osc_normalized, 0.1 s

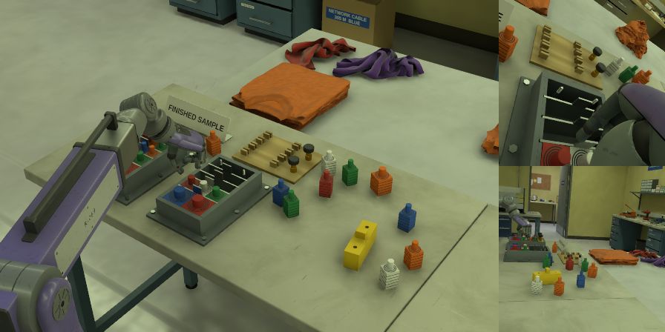R 555 408 111, 0 1 -100, 100 -9 -1, 12, tips 15 26 122, 16 70 122, 6 37 86, -8 32 78, -18 32 70. Base. Camera -2 -914 1115, 39 72 -58, 87 -50 -3

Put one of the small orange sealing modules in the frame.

[0.001, 0.003, 0.027, 0.000, 0.000, 0.000, 0.75, 0.000, 0.000, 0.000, 0.000, 0.000, 0.000, 0.000, 0.000, 0.000, 0.000, 0.000, 0.000, 0.000, 0.000, 0.000, 0.000, 0.000, 0.000]
